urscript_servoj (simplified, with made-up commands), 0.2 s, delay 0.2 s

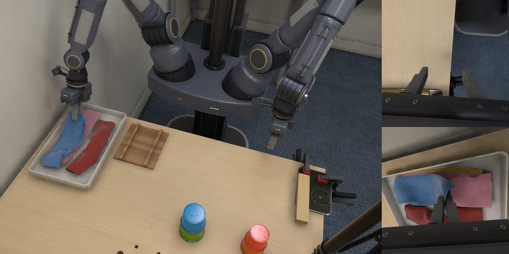R joints -2 25 -42 121 41 14 21, 399 -390 78, 33 -3 -94, -94 8 -33, 4. L joints 56 8 43 136 -41 40 -72, 281 289 115, 0 0 -100, -100 2 0, 64. Torso joints 445. Base. Camera 1049 193 988, -63 -16 -76, -31 95 6
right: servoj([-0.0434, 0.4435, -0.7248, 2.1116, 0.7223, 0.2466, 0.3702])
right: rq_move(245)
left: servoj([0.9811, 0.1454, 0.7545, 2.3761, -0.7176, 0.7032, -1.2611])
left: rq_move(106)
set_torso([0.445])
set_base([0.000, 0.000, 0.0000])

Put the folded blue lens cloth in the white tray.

right: servoj([0.2328, 0.4153, -0.4600, 2.1780, 0.8321, 0.1259, 0.1788])
right: rq_move(247)
left: servoj([0.9807, 0.1458, 0.7543, 2.3760, -0.7186, 0.7034, -1.2599])
left: rq_move(105)
set_base([0.000, 0.000, 0.0002])
